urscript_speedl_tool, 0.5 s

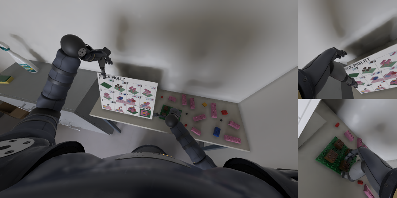R 176 719 275, 15 99 -4, 35 -1 94, 42, tips 15 18 124, 24 75 125, 7 75 125, -10 41 59, -22 40 54. L -237 396 440, 0 100 0, -9 0 -100, 96, tips 15 12 123, 21 -106 124, 4 -106 125, -13 -107 122, -28 -104 102. Base. Camera 1507, 0 85 52, 100 0 0

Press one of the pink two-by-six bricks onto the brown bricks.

speedl(in_tool([-0.080, 0.027, -0.065, -0.01, 0.04, -0.17]), a=5) # right
rq_move(139) # right
set_thumb([0.000, 0.000, 0.000]) # right
set_index([0.000, 0.001, 0.000]) # right
set_middle([-0.002, 0.001, 0.000]) # right
set_ring([0.000, -0.002, 0.013]) # right
set_little([0.002, -0.002, 0.007]) # right
speedl(in_tool([0.000, 0.000, 0.000, 0.00, 0.00, 0.00]), a=5) # left
rq_move(0) # left
set_thumb([0.000, 0.000, 0.000]) # left
set_index([0.000, 0.000, 0.000]) # left
set_middle([0.000, 0.000, 0.000]) # left
set_ring([0.000, 0.000, 0.000]) # left
set_little([0.000, 0.000, 0.000]) # left
set_base([0.000, 0.000, 0.000])
